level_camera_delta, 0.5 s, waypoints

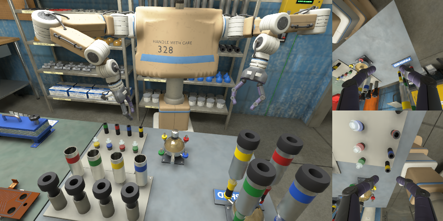R -151 466 695, 32 95 6, -2 -6 100, 40, tips 0 -28 146, 0 28 146. L 326 357 623, -21 94 -28, 79 0 -61, 54, tips 0 36 146, 0 -35 147. Base. Camera 1357, 1 54 84, 100 -3 0

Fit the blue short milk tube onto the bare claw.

R476563514495461496499t500500500i500500500 L500500499500500500501t500501500i500500500 B500500500
